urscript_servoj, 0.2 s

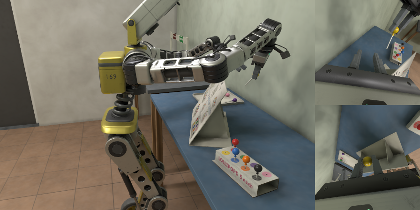R joints 97 29 -71 63 -76 99 -108, 550 -142 321, 0 38 -92, -55 -77 -32, 25. L joints 68 35 -52 104 -111 58 6, 545 25 308, 53 -68 -50, -80 -60 -2, 34. Torso joints 415. Base. Camera 98 -1196 610, 3 93 -36, 100 -4 -2
servoj([1.6845, 0.5143, -1.2360, 1.1009, -1.3335, 1.7281, -1.8780]) # right
rq_move(196) # right
servoj([1.1815, 0.6117, -0.9087, 1.8219, -1.9394, 1.0128, 0.1131]) # left
rq_move(176) # left
set_torso([0.415])
set_base([0.000, 0.000, 0.0000])

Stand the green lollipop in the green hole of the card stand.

servoj([1.6640, 0.7061, -1.2550, 1.4125, -1.4078, 1.7188, -1.9490]) # right
rq_move(204) # right
servoj([1.1737, 0.7414, -0.8656, 1.8482, -1.9027, 1.0780, 0.1681]) # left
set_base([0.000, 0.000, 0.0001])
